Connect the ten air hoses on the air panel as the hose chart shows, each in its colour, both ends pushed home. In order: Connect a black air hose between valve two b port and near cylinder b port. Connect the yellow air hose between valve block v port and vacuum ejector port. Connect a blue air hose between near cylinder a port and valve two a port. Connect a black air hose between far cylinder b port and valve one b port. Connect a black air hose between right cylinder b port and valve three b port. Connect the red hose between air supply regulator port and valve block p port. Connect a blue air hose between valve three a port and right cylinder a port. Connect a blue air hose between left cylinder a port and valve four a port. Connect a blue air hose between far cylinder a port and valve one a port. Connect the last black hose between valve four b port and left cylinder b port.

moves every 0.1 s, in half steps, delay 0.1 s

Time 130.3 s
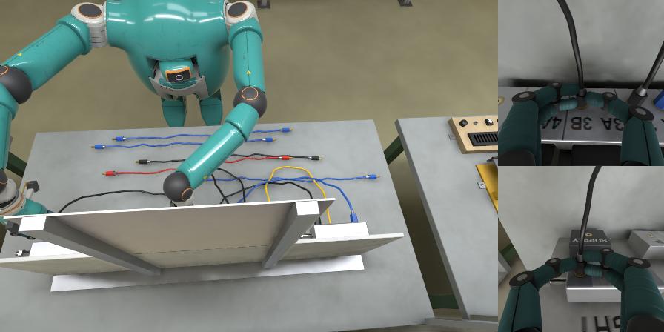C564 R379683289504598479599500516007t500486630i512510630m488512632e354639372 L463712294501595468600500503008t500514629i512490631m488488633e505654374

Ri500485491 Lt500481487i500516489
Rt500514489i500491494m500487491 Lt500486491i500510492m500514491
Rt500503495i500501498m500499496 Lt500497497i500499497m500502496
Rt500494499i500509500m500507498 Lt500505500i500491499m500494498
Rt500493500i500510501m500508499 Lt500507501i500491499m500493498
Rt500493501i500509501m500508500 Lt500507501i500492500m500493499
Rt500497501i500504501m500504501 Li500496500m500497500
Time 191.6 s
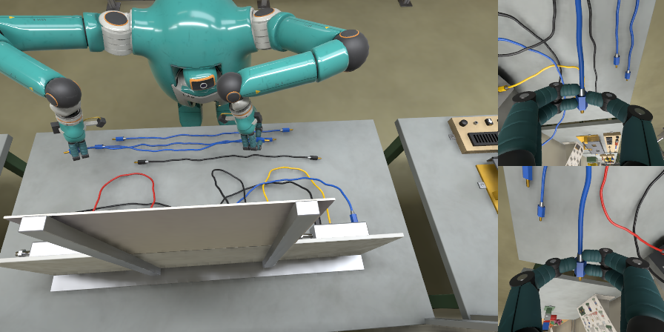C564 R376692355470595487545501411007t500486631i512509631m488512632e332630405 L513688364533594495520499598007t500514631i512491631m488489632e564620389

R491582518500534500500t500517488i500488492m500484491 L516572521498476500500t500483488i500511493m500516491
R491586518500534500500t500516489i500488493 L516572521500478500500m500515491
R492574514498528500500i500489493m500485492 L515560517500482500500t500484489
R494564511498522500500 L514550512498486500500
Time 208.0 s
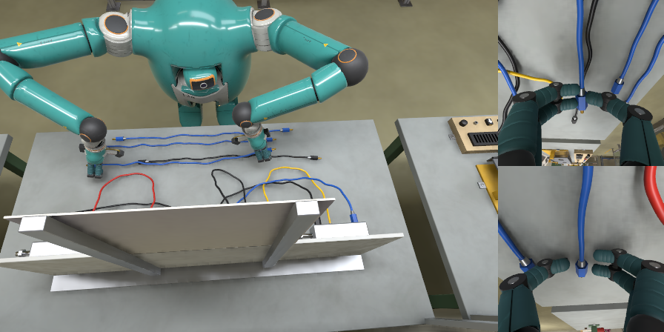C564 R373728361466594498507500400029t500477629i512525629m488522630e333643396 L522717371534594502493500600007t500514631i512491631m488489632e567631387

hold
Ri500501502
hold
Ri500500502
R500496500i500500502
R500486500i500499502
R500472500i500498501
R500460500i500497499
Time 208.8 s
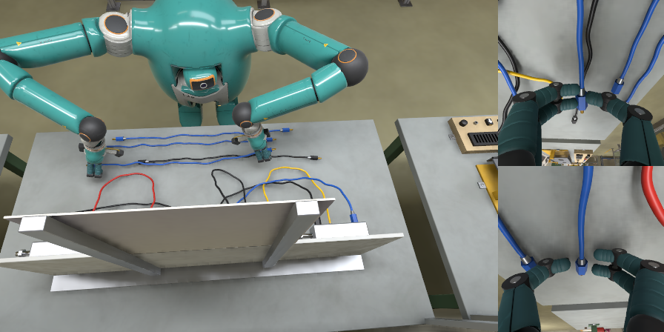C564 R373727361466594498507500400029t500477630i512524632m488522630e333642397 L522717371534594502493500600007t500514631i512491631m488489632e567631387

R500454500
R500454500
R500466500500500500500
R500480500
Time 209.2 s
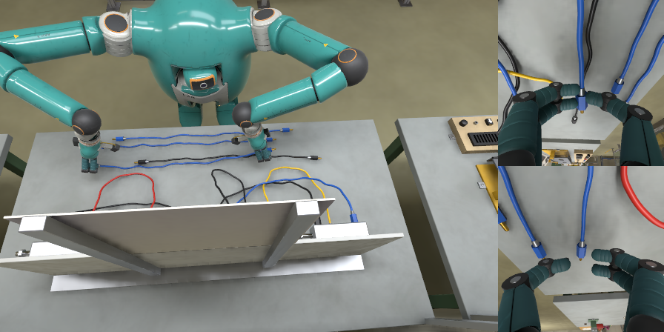C564 R373718361466594497507500400027t500477630i512522631m488522630e332639399 L522716371534594502493500600007t500514631i512491631m488489632e567631387

R500490500
hold
hold
hold
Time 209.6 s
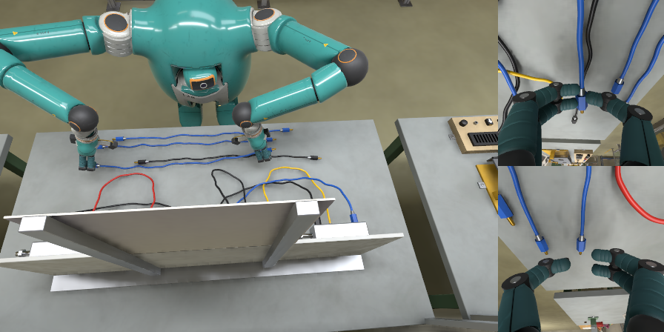C564 R373715361466594497507500400027t500477630i512522631m488522630e332638400 L522717371534594502493500600007t500514631i512491631m488489632e567631387

hold
R498508500500502500500
R496518499500506500500
R493532497500512500500
R491544498500516500500
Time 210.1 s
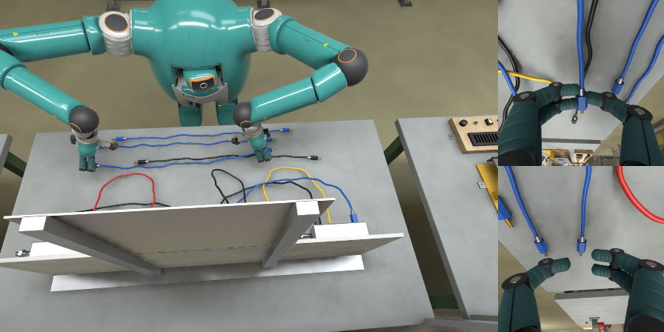C564 R372717361466594498505500400027t500477630i512522631m488522630e332638400 L522717371534594502493500600007t500514631i512491631m488489632e567631387

R493548497500512500500
R498544498500506500500e507512484
R498534500
R500520498
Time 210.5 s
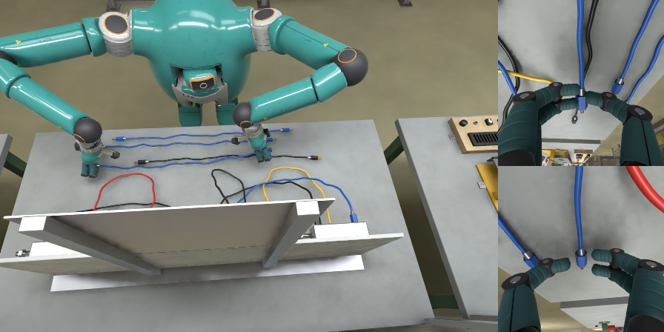C564 R371726360466594502497500400027t500477630i512522631m488522630e333642397 L522716371534594502493500600007t500514631i512491631m488489632e567631387

R500510500
hold
hold
Rt500504500i500497502m500495500
hold
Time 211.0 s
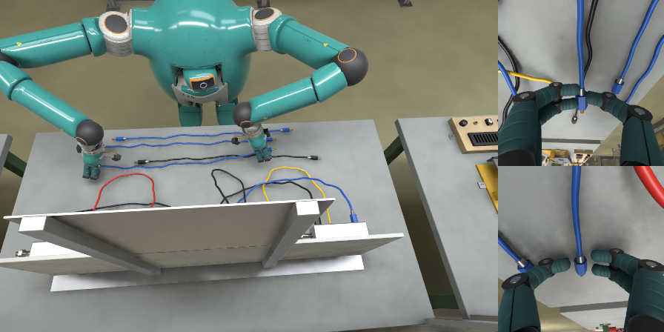C564 R371729360466594501496500400027t500477630i512521629m488522630e333643396 L522717371534594502493500600007t500514631i512491631m488489632e567631387

Rt500504500i500497502m500495500
Rt500503500i500496501m500495500
Rt500503500i500496501m500495500
Rt500503499m500495500
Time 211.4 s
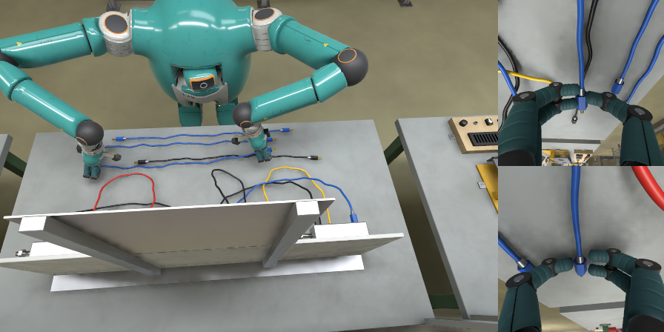C564 R371729360466594501497499400018t500482630i512517629m488516630e333643396 L522717371534594502493500600007t500514631i512491631m488489632e567631387

Rt500504500i500497502m500495500
Rt500499500i500497502m500501500
Ri500497502m500501500
Ri500496501
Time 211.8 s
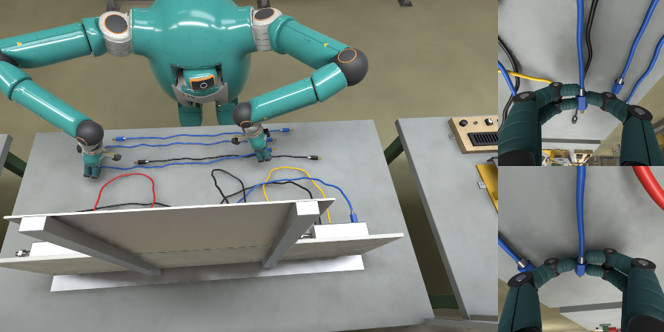C564 R371729360466594501497500400012t500484630i512513629m488513631e333643396 L522717371534594502493500600007t500514631i512491631m488489632e567631387

hold
Rt500502499i500501501m500499499
Rt500509496i500497499m500494497
Rt500516491i500492496m500488494
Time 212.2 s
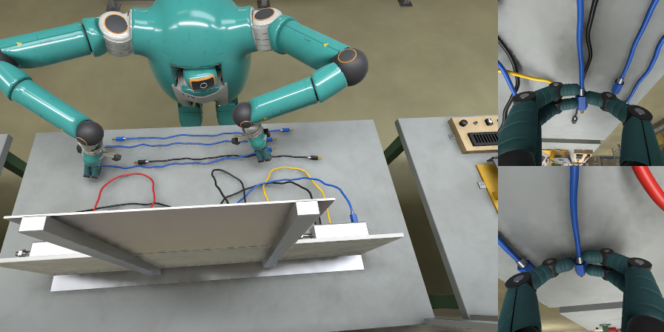C564 R371729360466594501497500400012t500482630i512510629m488514631e333643396 L522717371534594502493500600007t500514631i512491631m488489632e567631387

Rt500519488i500487493m500484491
Rt500518488i500486493
Rm500483490
Rt500518488
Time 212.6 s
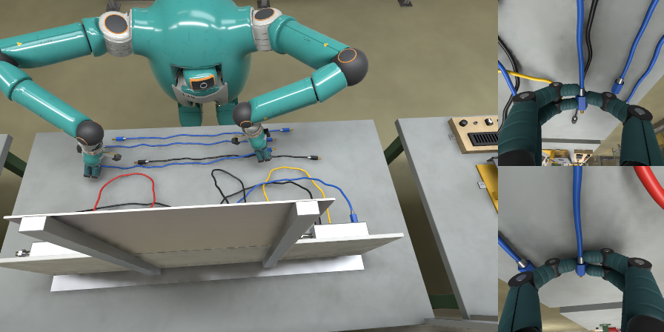C564 R371729360466594501497500400009t500486629i512510629m488513631e333643396 L522717371534594502493500600007t500514631i512491631m488489632e567631387

hold
hold
R500494502 L497498496500502500500
R504482501 L497494492500504500500
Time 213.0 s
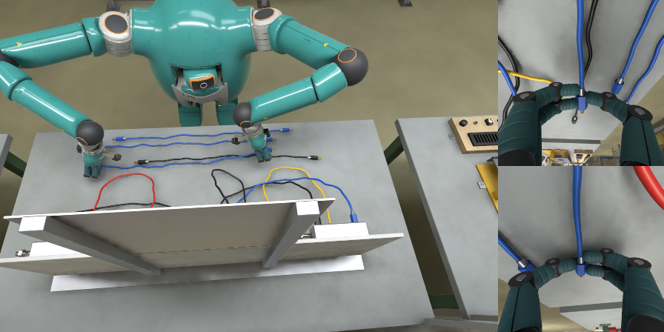C564 R371729360466594501497500400008t500486629i512510629m488513631e333643396 L522717371534594502493500600007t500514631i512491631m488489632e567631387

R516464499500494500500m500483491 L502488487500506500500
R534452498500488500500t500514491i500490495m500486493 L513484483502510500500
R564456496500482500500 L542482484502514502500
R590466491500476500500 L570480485500518502500
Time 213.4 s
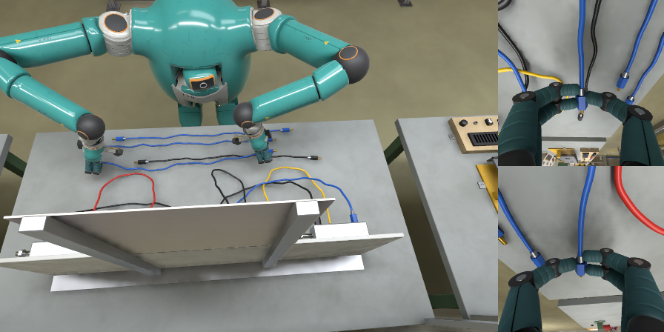C564 R376721360466594499503500400008t500486630i512510630m488513631e334641396 L524714368534594501499499600007t500514631i512491631m488489632e568630388

R604472493502472500500e560500428 L587480488500520500500
R606474492500470500500e564496429 L591480487502518500500
R604476493500470500500e573496432 L591478487502518500500
R604474491500470500500 L593478487500520500500
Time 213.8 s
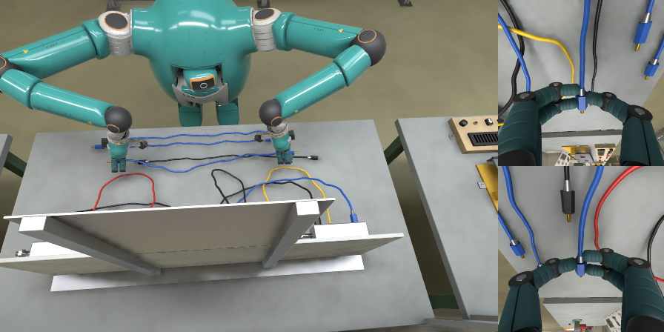C564 R399714358467594492524500403008t500486630i512510630m488513631e346640382 L542709365533594497513498599007t500514631i512491631m488489632e581629402

R606474491502472500500 L593478487500520500500
R604474493502472500500 L592480489502518500500
R604474493500470498500 L591480487502520500500
R604474491500470498500 L591478487500520500500
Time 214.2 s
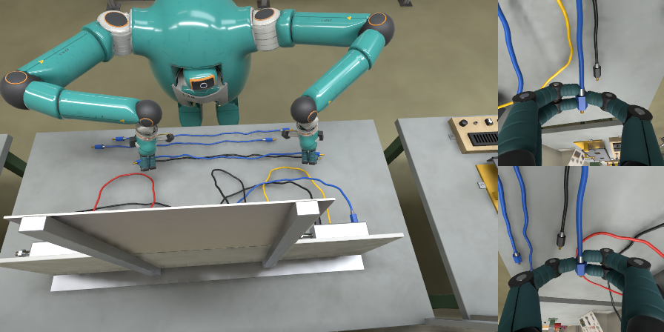C564 R422709356469594485545501410008t500486630i512510630m488513631e364640369 L563705363532595493527498596007t500514631i512491631m488489632e590629419

R604474491500470500500e592486469 L589478488500520500500
R602474491500470500500e591482477 L585476488502520500500
R597470488500468498500 L572468491502524500500
R585466486500468498500 L548456493500526500500
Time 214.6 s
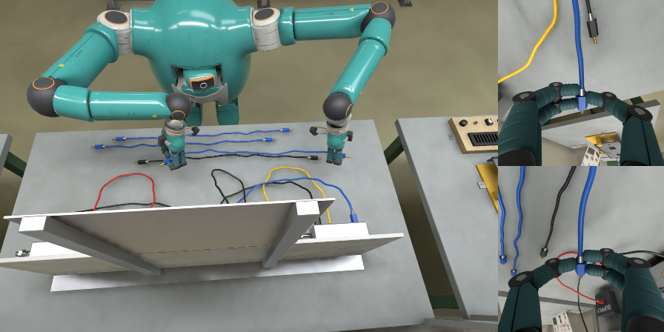C564 R444703353473594479564501423008t500486630i512510630m488513632e384637362 L582699360530595490542497591007t500514631i512491631m488489632e594631431

R554468486500474498500 L498440500502528500500
R524474487500482500500 L450432507502530500500
R500480488500488500500 L421432511502528500500
R488482488498490498500 L413438512502524500500t500483488m500516491
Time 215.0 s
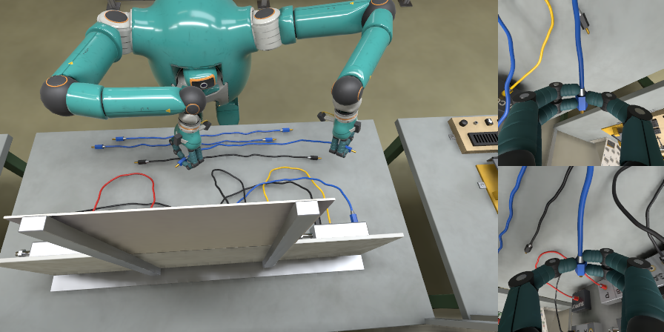C564 R455696350478594475576501435008t500486630i512510630m488513632e393634361 L578686361526595484561497580007t500514631i512491631m488489632e595630437

R481480487498490498500 L411442512502522502500t500481487i500513492m500517490
R477478486500490500500 L410444511502522502500t500480485i500514491m500519488e484472468
R473476485500488500500 L405452501502522502500t500479484i500515490
R466476484500488500500 L401460490502522502500
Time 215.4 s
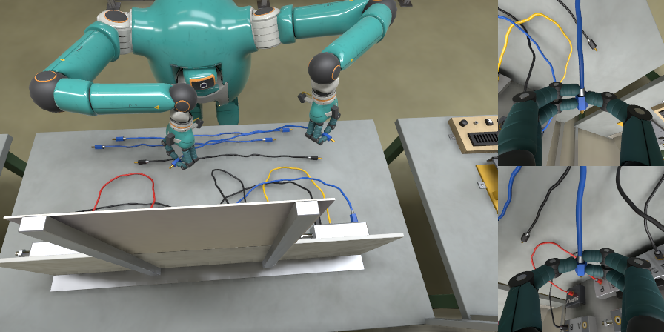C564 R450692347480594473581500441008t500486630i512510630m488513632e388632362 L558674363523595481573496568007t500514631i512491631m488489632e593626432

R466478484500488500500 L400476476504524501500t500482487i500513492m500517490
R468478483500488500500 L402488463502524502500t500484489i500511493m500515491e456468425
R469478485500490500500 L404500455502522502500e449470424
R469478485500490502500 L407506448500522502500e445478423
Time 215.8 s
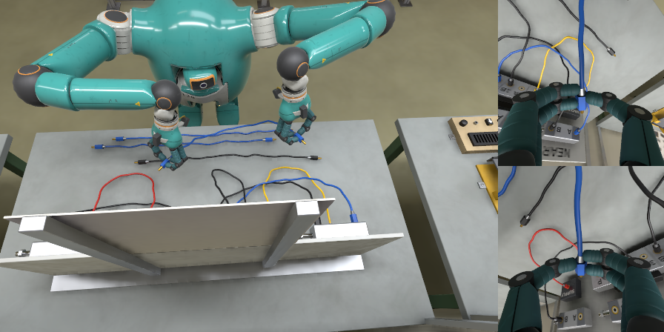C564 R443687344483594471586500449008t500486630i512510630m488513632e379630364 L537669357519596479584495554007t500514631i512491631m488489632e585618417

R466476484500488502500 L407510446500522502500e441486423
R466476484500488500500 L409510446502522502500t500483488m500516491e436488427
R463478485500488500500 L409512446502522502500t500481487i500513492m500517490
R462474483498486500500 L407510446500522502500t500482487
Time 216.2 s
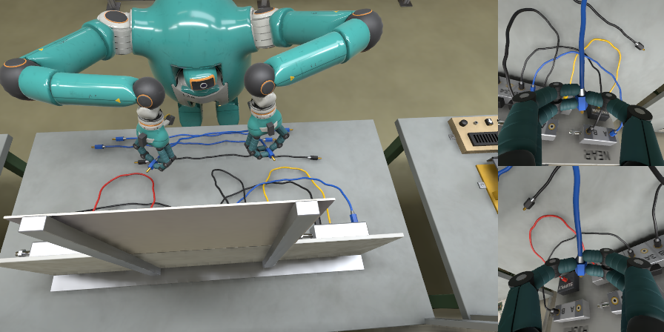C564 R436682340485594470590500457008t500486630i512510630m488513632e372629368 L516671345515596478592495539007t500514631i512491631m488489632e572614400

R462476483500486500500 L407512446500522502500t500483488i500512493m500516491
R464476482500488500500 L409510446500522502500t500481487i500513492m500517490
R464480480500488500500 L409510446500522502500t500484489i500511493m500515491e424506451
R464484480500486500500e468494522 L409512446500522502500e421506456
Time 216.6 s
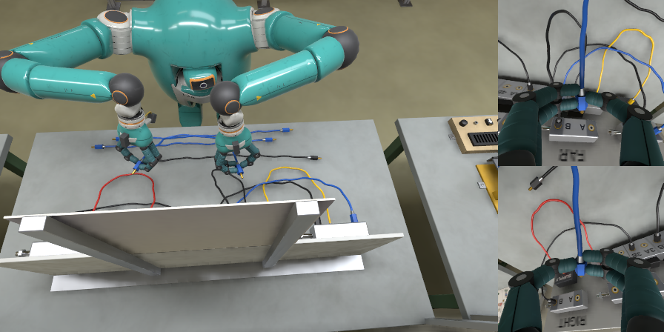C564 R428677337489594468594500466008t500486630i512510630m488513632e363628372 L496673333510597477597495523007t500514631i512491631m488489632e556616386

R463486478500486500500 L409512446500522502500t500482487i500512492m500517490
R465486474498486500500 L413518445500522502500t500480486i500514491m500518489
R454494462500482500500 L427540448500518502500t500479484i500515490m500520487
R445500447500476500500 L448560453498514502500
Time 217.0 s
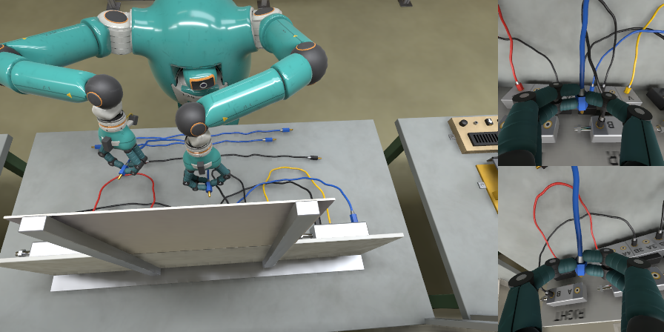C564 R420674331492594467597500477008t500486630i512510630m488513632e356628377 L476677320505597477600496507007t500514631i512491631m488489632e537619376

R441514432498472500500 L475578462498508500500
R441528421498470500500 L494592469498504500500e484548481
R448536416500470502500 L500598469t500480486i500514491m500519489e489548484
R456538417498474502500t500516489i500488493m500485491 L502594469t500483488i500512493m500516491e489550486
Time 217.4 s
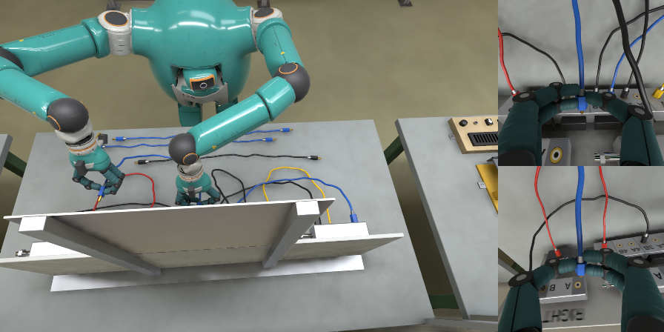C564 R408678316500594467600500498008t500486630i512510630m488513632e349632381 L472695312504597476600496502007t500514631i512491631m488489632e529629370

R473530432498482500500t500518488i500486492m500483490 L505580471t500481487i500513492m500517490e488548488
R487518450498490500500t500519487i500485491m500482489 L505564473t500483488i500512492m500516490e486542490
R498508470498494500500 L505540481500502500500
R501508484t500518488i500486492m500483490 L502524489t500484489i500511493m500515491
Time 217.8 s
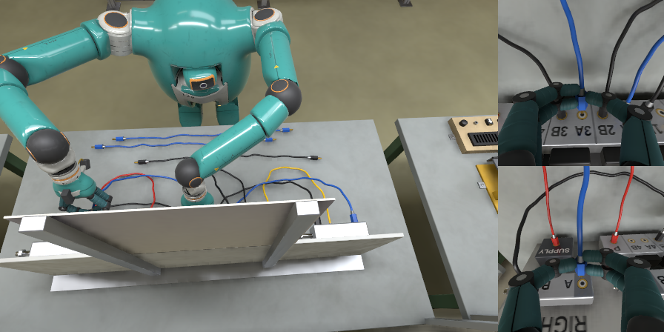C564 R403684302503594467599500510008t500486630i512509630m488513632e351637378 L472711306504597476600496502007t500514631i512491631m488489632e525640368

R501502492t500515491i500489494m500485492 L499510494
Rt500514491m500486492 L500506498
R502500500
hold
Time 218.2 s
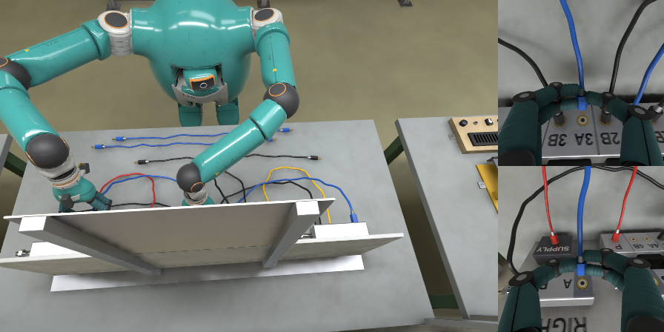C564 R403684300504594466599500511008t500486630i512510630m488513632e352638377 L472713305504597476600496501007t500514631i512491631m488489632e524642367

hold
hold
hold
L501498494506500501500
L502494489513500502500
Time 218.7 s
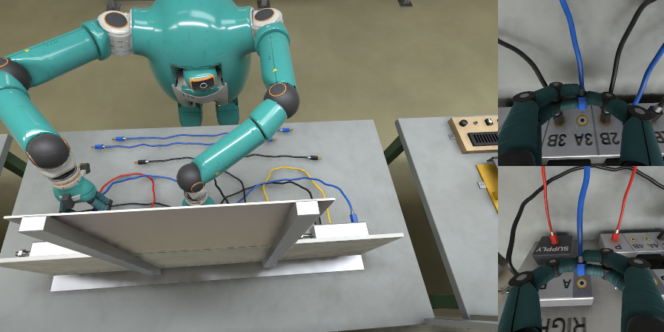C564 R403684300504594466599500511008t500486630i512510630m488513632e352638377 L473713305504597477600496501007t500514631i512491631m488489632e525642367

L504494487516500501500
L502494487516500501500
L499498486
L499500486
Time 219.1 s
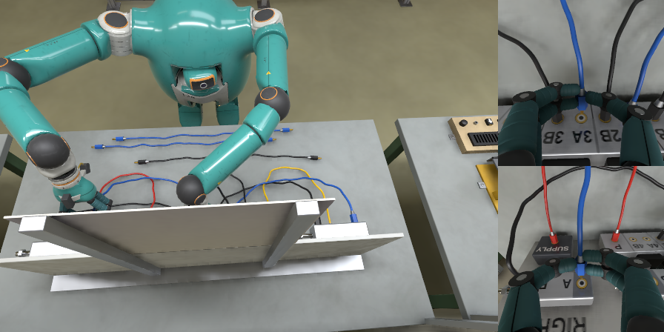C564 R403684300504594466599500511008t500486630i512510630m488513632e352638377 L473712302502599488600498501007t500514631i512491631m488489632e519645367

L501500486
L502500487
L500500490
L502502487496500499500t500482487i500512492m500517490
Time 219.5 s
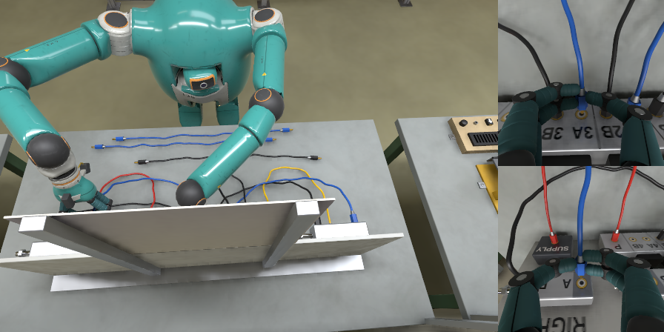C564 R403684301504594466599500511008t500486630i512510630m488513632e352638377 L473712300502599488600498500007t500514631i512491631m488489632e515647367

L501506486492500499500t500480486i500514491m500518489
L499506484492498499500t500479484i500515490m500519487
L500506480491498498500
L502506477491500498500
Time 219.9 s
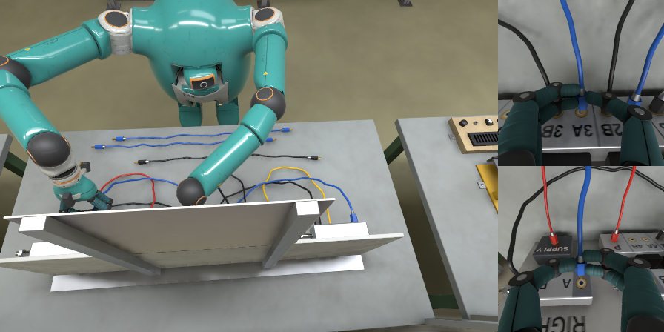C564 R403684301504594466599500511008t500486630i512510630m488513632e352638377 L473712299502599484600498500007t500514631i512491631m488490632e516647367

L502506475492500499500m500519488
hold
R499504492502500500500 L503504475
hold
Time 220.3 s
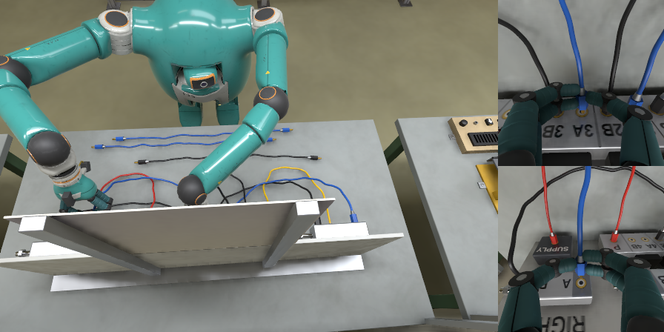C564 R403684301504594466599500511008t500486630i512510630m488513632e352638377 L473713299502598480600498500007t500514631i512491631m488490632e518647367

hold
R499504494
L502504475
L501504484500500498500
L501502494502504498500
L498502502506504499500
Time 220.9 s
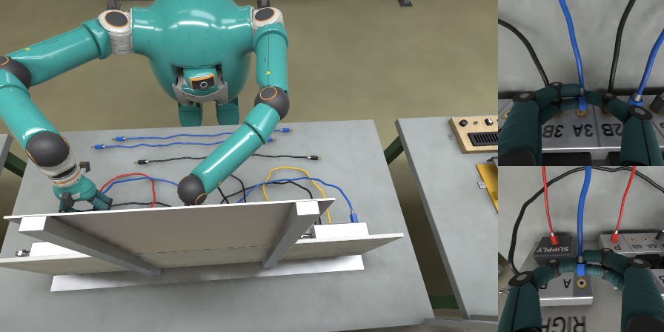C564 R403684301504594467599500511008t500486630i512510630m488513632e352638377 L473713299502598480600498499007t500514631i512491631m488490632e519646367

L498500509512502500500
L496498513516500499500
L498496511518500499500
L501496504514500499500t500482487i500513492m500517490
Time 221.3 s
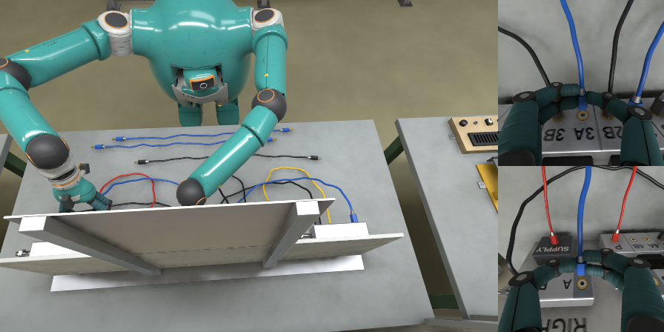C564 R403684300504594467599500511008t500486630i512510630m488513632e352638376 L473712301502599489600498497007t500514631i512491631m488489632e517647366

L500498500510500500500t500484489i500511493m500515491
hold
L500500500502500500500
hold
